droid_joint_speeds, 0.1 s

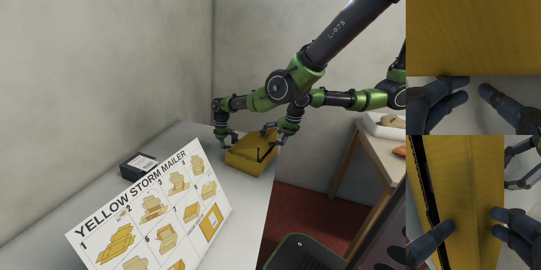R joints -42 -10 103 0 -93 32, 406 7 139, 63 11 -77, 75 13 64, 40, tips 0 -30 145, 12 27 146, -12 28 146. L joints -10 28 42 -6 -74 -86, 563 66 59, -14 -54 -83, 8 83 -55, 10, tips 0 14 146, 12 -13 146, -12 -13 146. Torso joints 811. Base. Camera 43 762 582, 64 -60 -48, -68 -73 0

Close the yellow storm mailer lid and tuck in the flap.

[-0.19, -0.23, -0.07, -0.18, 0.60, 0.23, 0.68, 0.000, 0.000, 0.000, 0.000, 0.000, 0.000, 0.000, 0.000, 0.000, 0.00, 0.00, -0.01, 0.00, 0.00, 0.00, 0.92, 0.000, 0.000, 0.000, 0.000, 0.000, 0.000, 0.000, 0.000, 0.000, 0.000, 0.000, 0.000, 0.00]
